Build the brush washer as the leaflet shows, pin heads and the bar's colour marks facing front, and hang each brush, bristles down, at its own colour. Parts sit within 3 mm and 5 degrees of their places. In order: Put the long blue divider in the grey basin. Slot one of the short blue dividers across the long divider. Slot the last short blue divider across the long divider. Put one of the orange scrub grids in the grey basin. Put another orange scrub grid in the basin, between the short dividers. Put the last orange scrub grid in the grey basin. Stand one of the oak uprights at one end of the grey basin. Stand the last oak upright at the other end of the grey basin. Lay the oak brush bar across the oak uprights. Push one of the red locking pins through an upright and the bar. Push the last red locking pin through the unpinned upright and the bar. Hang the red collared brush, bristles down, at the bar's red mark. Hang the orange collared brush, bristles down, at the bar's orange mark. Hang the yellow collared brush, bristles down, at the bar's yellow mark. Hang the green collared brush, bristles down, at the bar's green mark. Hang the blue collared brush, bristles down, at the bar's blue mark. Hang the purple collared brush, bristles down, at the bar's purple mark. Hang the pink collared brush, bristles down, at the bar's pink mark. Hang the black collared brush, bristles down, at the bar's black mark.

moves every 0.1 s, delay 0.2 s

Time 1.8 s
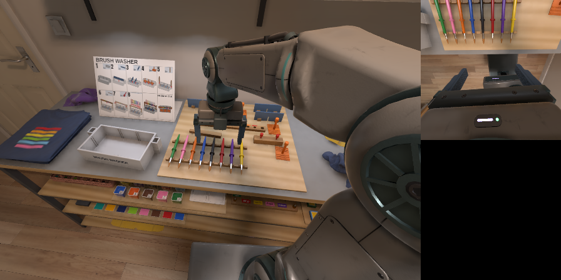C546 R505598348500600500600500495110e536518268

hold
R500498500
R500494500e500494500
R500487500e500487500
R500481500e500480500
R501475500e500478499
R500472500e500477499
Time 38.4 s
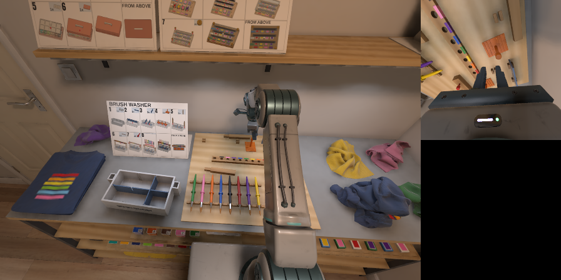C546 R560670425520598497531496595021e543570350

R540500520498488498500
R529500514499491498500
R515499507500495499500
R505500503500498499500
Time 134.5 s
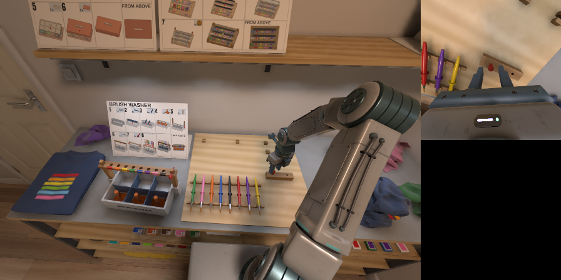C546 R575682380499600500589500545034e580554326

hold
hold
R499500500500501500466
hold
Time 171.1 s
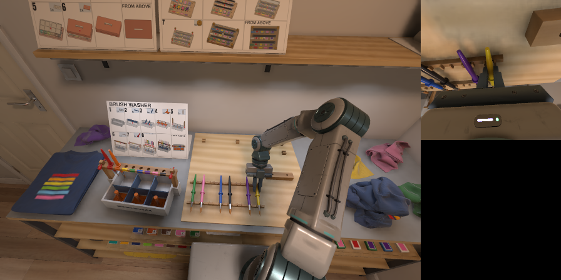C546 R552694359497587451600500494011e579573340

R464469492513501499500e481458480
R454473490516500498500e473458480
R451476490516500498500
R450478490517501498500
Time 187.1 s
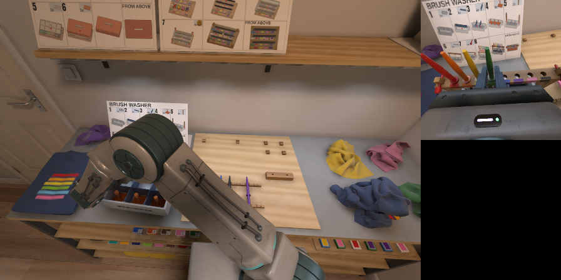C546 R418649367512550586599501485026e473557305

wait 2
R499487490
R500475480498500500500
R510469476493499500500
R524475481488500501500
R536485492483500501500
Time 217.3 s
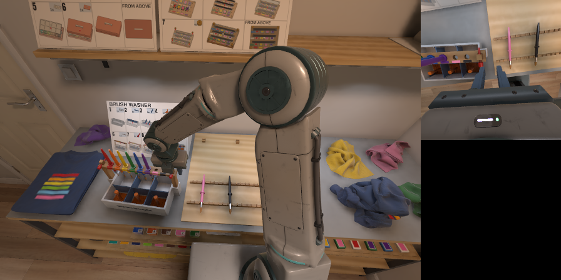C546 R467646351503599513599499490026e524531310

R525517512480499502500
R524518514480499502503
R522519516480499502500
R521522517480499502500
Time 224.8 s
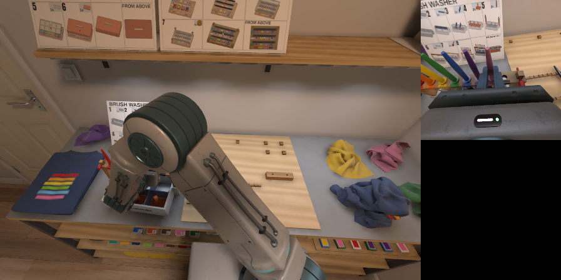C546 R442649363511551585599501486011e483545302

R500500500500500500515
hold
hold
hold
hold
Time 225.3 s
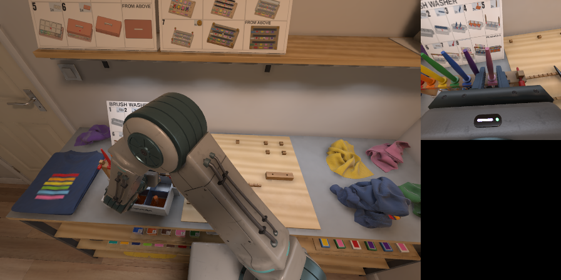C546 R442649363511551585599501486026e483545302

hold
R499492487
R500485475498500500500
R511483475492500501500
R526488486485500501500
R535494498480500501500
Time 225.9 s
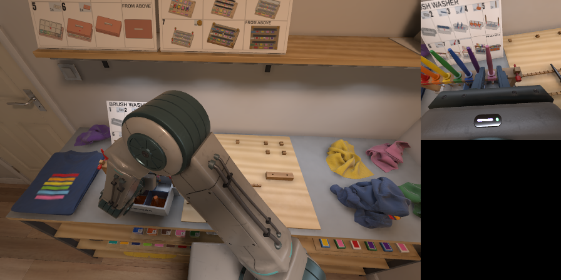C546 R442646358511552585599501486026e484543300

R538498503479500501500
R537499505479500501500
R537500505479500502500
R537500505479500502500
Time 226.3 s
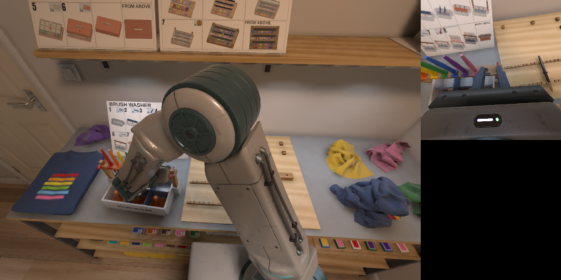C546 R454643355510570571599499487026e500533298

R537502504479499502500
R536505504479499502500
R537508505480499502500
R537511505480499502500
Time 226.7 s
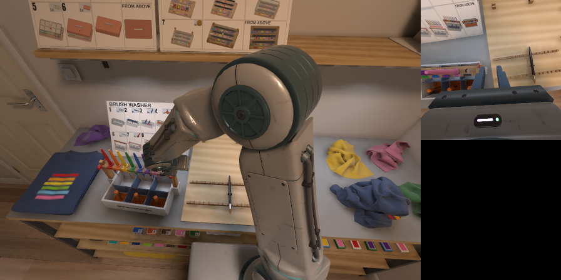C546 R470643358507589545599498488026e515527298

R536513504479499502500e531506526
R536516503479499502500
R537519503479499502500
R537522503479499502500
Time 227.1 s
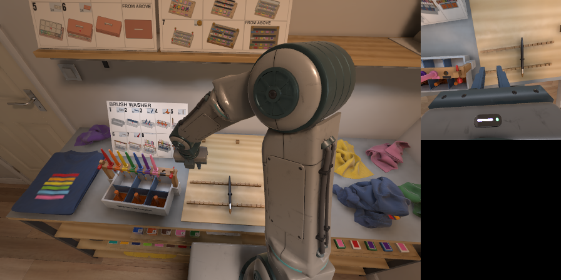C546 R485648359504598519599498490026e526527304

R536524503479499502500
R536526504480499502500
R537528504480499503500
R537529504480499503500
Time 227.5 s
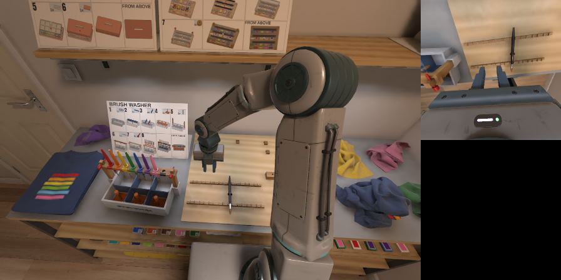C546 R499656361501600490600498492026e538534318

R537530504480499502500e531541538
R535534503480499502500
R531538503482500502503
R521536502488500501500
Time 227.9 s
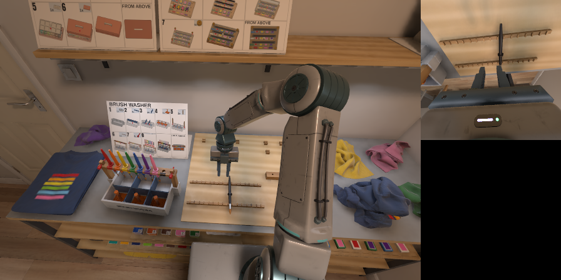C546 R514668363498593463600500494026e550548333

R510529501
R502516499
R500506500500500500500
hold
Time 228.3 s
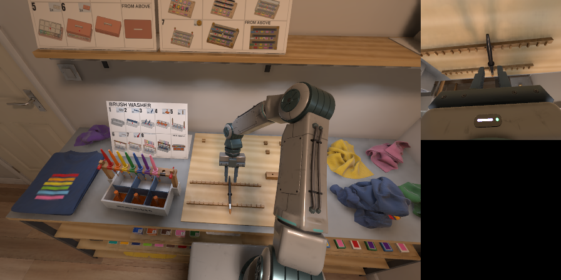C546 R521681363497587450600500494029e556564344

hold
hold
R500509497
R500519495
R500523494
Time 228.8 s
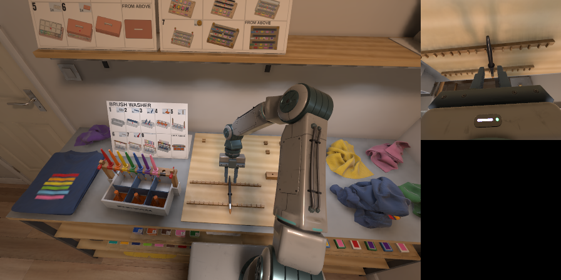C546 R521682363496587450600500494029e556565345

R500521495
R500518495
R500515496
R500509498
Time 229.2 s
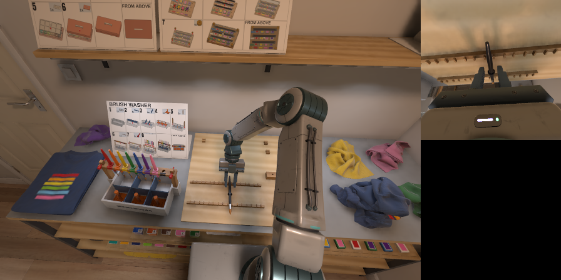C546 R521690362497587450600500494029e556569347

hold
hold
R500500500501500500471
hold
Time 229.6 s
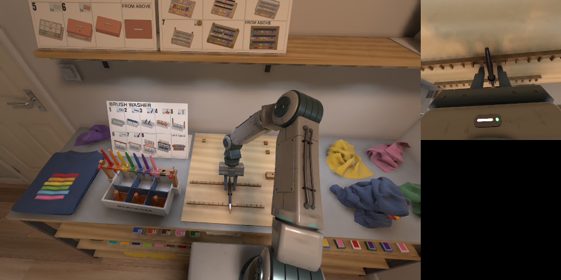C546 R521694360496587450600500494029e556572349

hold
hold
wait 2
R498484499501500500500
R494469498504500500500e500473485
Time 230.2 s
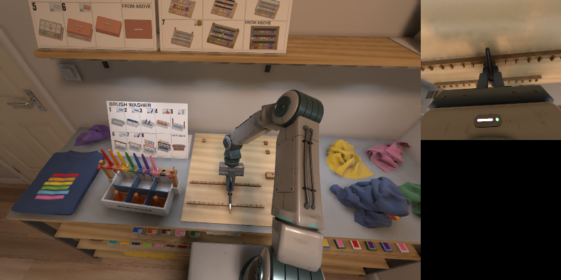C546 R521694360496587451600500494011e555572349

R483460496510500499500e491457476
R473463493516501498500e480452471
R466467492520501497500e470450466
R465470491521501497500e467454464
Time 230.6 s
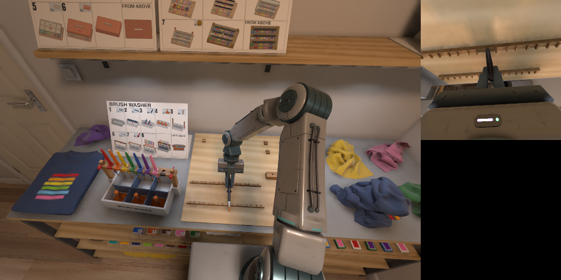C546 R518684360497590456600500493011e554562344

R466471492520500497500
R466471493520501498500
R466471493521501498500
R466471492521501498500
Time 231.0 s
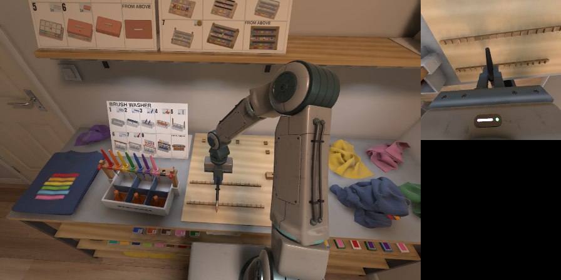C546 R506673357500598480600498492011e542543329

R466470492521500497500
R466470492521501497500
R466469492521501498500
R466469492521501498500
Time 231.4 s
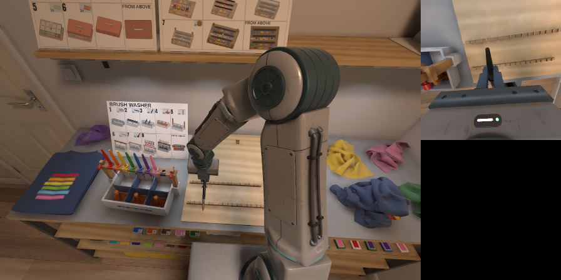C546 R493662354503600508600498490011e526531311

R466468493521501498500
R466468493521501498500
R466468492521501498500
R466468492521501498500
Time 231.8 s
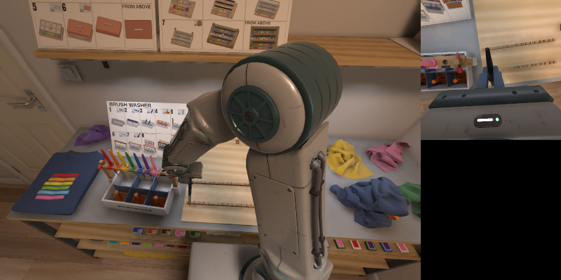C546 R478648350507592539599497489011e516525293

R465468491521501498500
R465467492522500499500
R466467495522500499500
R469470503521501499500
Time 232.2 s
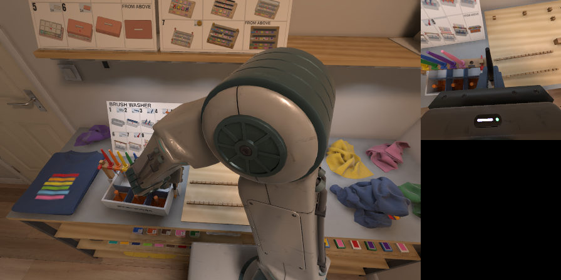C546 R466637347509579561599498487011e511524285

R476479522517501498500e480511510
R485489540513500498500e482512518
R496497544508500499500
R502502534
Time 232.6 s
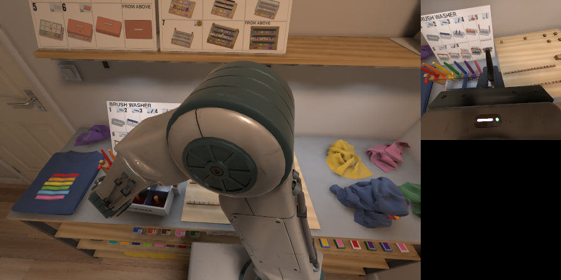C546 R451623348511556582599501486011e504527285

R504503518
R502502507
hold
hold
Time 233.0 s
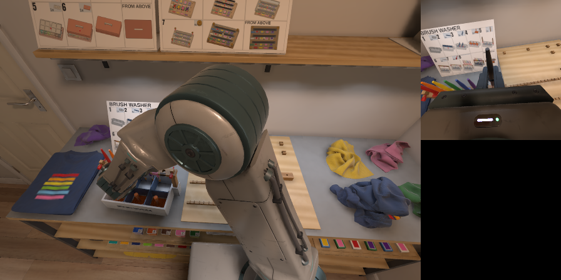C546 R450623361512550586599501486011e500530290

hold
R501508500
R500517500
R500525501
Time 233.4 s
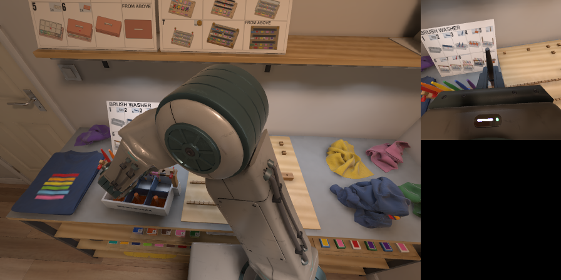C546 R451623362512550586599501486011e500530290

R500529501
R500530500
R500530499
R500529499
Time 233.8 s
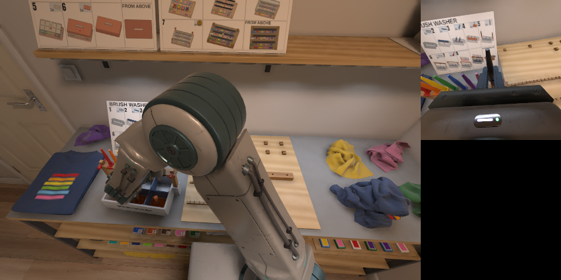C546 R451634362512550586599501486011e495533294

R500529500
R500524500
R500517500
R501508500
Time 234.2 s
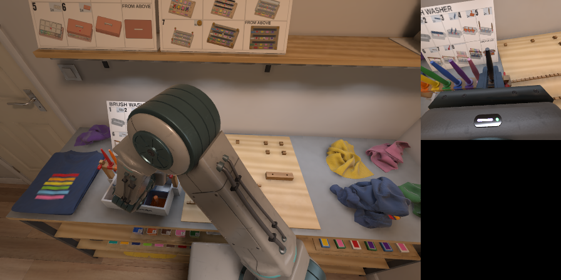C546 R451644362512550586599501486011e488540298

R501503500
R500500500499500500500
R500500500
hold
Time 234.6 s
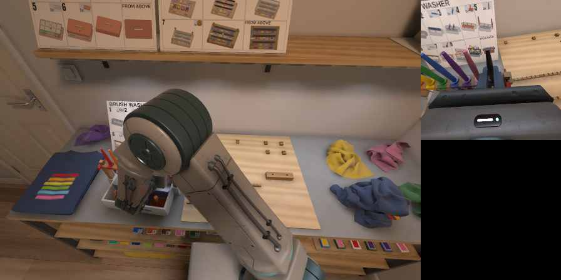C546 R451649362512550586599501486011e485542300

R500500500500500500515
hold
hold
hold
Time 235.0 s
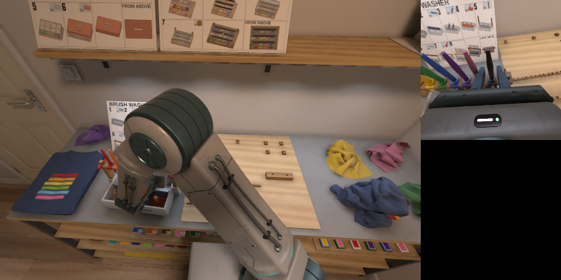C546 R451649362512551585599501486026e485542300

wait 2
R499492488
R500484476499500501500
R511476470495500501500
R526473474489500501500
R539471481484500502500
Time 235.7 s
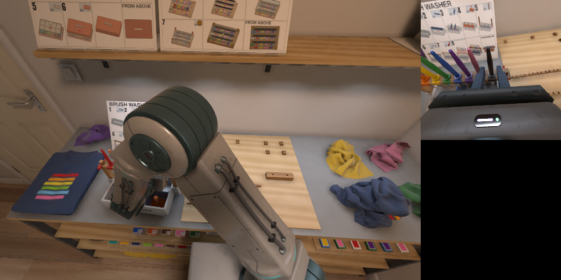C546 R451645356511552585599501486026e487540297

R545472485482500503505
R547476486481501503500
R548480487480501502509
R549484488480501502500
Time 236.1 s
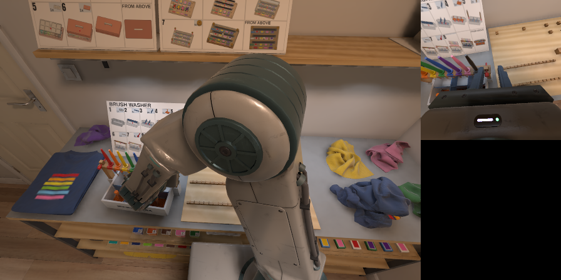C546 R463635349510566575599501486031e507526287

R549487488480500503511
R548490487480500503500
R547492487480500503513
R546494487480500503500
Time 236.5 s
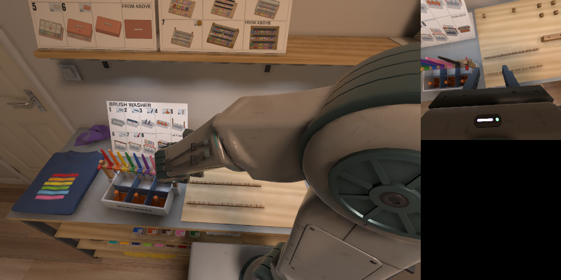C546 R482628344508583555599500486051e529519273

R545495487481500502506
R536497489485500502500
R525498492489500502500
R513500496493500501500
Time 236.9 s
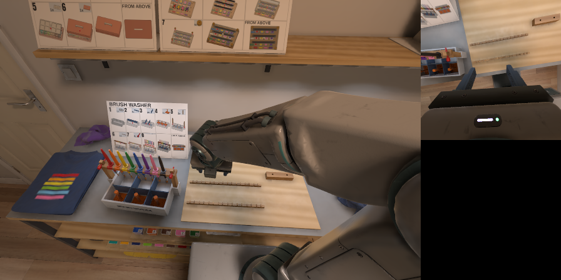C546 R502625338503596528599501486070e539518262

hold
R501500500
hold
hold
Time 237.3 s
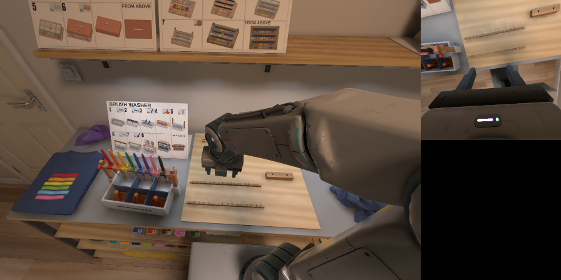C546 R507625337502598520599501486070e541518260

hold
hold
hold
hold
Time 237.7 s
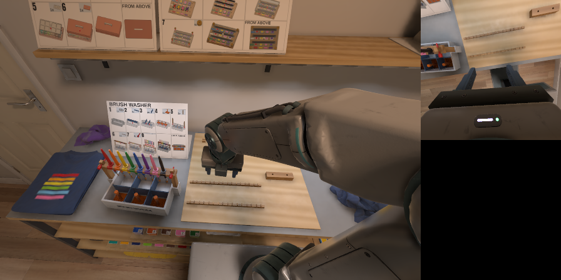C546 R507625337502598520599501486070e541518260

hold
hold
hold
hold
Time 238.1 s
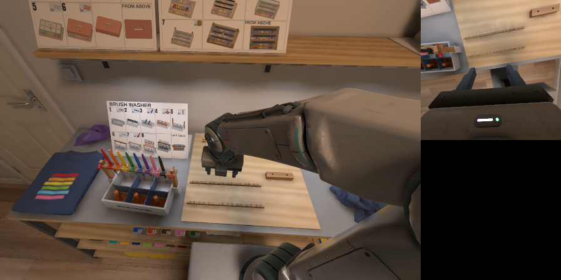C546 R507625337502598520599501486070e541518261

done
